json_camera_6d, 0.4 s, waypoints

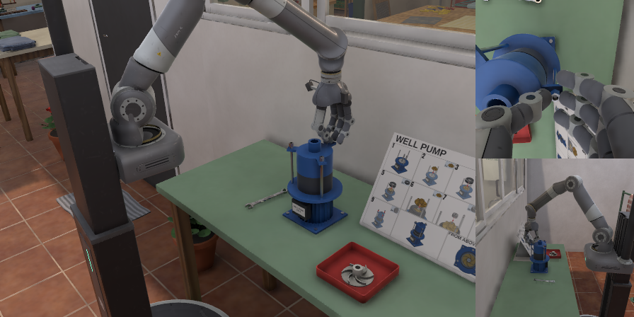R 286 -72 1479, 8 89 45, 84 -31 46, 9, tips 0 -16 176, 30 10 177, 0 16 178, -30 10 177. Camera 891, -8 -89 -45
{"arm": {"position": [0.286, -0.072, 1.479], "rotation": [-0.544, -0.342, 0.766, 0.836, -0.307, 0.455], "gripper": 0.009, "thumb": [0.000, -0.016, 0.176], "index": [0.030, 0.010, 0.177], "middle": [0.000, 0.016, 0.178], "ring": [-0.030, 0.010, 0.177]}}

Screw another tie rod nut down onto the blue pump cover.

{"arm": {"position": [0.286, -0.072, 1.480], "rotation": [0.258, -0.457, 0.851, 0.963, 0.049, -0.266], "gripper": 0.000, "thumb": [0.000, -0.009, 0.174], "index": [0.030, 0.011, 0.177], "middle": [0.000, 0.010, 0.176], "ring": [-0.030, 0.010, 0.177]}}
